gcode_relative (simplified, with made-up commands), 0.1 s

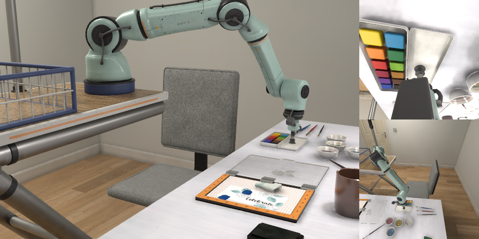R 660 -582 762, 0 0 -100, 38 -92 0, 40. Camera -768 -982 1193, 83 51 -23, 53 -85 0

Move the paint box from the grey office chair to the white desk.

G91 G1 X0.1 Y-0.5 Z2.3
